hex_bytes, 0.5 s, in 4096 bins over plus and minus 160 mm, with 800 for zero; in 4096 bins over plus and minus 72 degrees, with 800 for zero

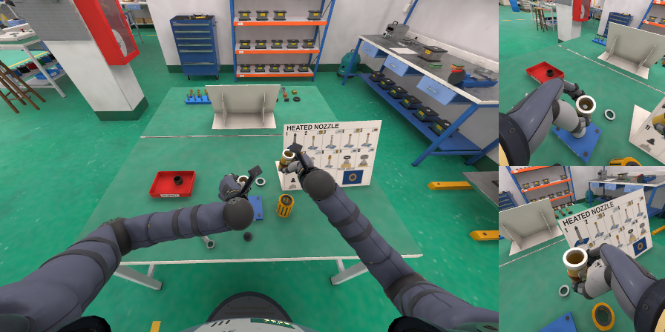R 133 474 428, -51 71 48, 68 0 73, 30, tips 16 23 124, 23 69 125, 6 68 125, -10 43 56, -22 41 51. L -23 500 365, 41 73 55, 80 0 -60, 30, tips 14 -23 124, 24 -68 126, 6 -69 125, -10 -43 56, -22 -42 51. Base. Head 0 48. Camera 685, 0 74 67, 100 0 0

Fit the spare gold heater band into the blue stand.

800800800800800800D7380080080080080080080080080080080080080080080062080CA07800800800D64800800800800800800800800800800800800800800800800800800800800
